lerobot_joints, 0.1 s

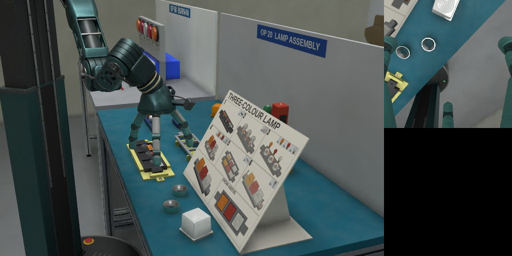R joints 48 43 75 43 -110 102, 483 -339 207, 6 -6 -100, -69 -72 0, 148, tips 0 -84 153, 73 42 153, -73 42 153. Torso joints 739. Base. Camera 814 -1214 608, -26 90 -35, 96 27 1
{"j1.pos": 48.1, "j2.pos": 42.7, "j3.pos": 75.3, "j4.pos": 43.4, "j5.pos": -109.9, "j6.pos": 102.2, "grip.pos": 100, "thumb_x.pos": 0.0, "thumb_y.pos": -84.1, "thumb_z.pos": 152.5, "index_x.pos": 72.7, "index_y.pos": 42.0, "index_z.pos": 152.6, "middle_x.pos": -72.7, "middle_y.pos": 42.0, "middle_z.pos": 152.6, "t1.pos": 739.3, "forward.pos": 0.0, "left.pos": 0.0, "turn_left.pos": 0.0}

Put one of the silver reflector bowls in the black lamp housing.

{"j1.pos": 48.3, "j2.pos": 42.4, "j3.pos": 76.0, "j4.pos": 43.7, "j5.pos": -110.3, "j6.pos": 102.3, "grip.pos": 100, "thumb_x.pos": 0.0, "thumb_y.pos": -84.1, "thumb_z.pos": 152.6, "index_x.pos": 72.7, "index_y.pos": 42.0, "index_z.pos": 152.6, "middle_x.pos": -72.7, "middle_y.pos": 42.0, "middle_z.pos": 152.6, "t1.pos": 739.3, "forward.pos": 38.8, "left.pos": 0.0, "turn_left.pos": -0.1}
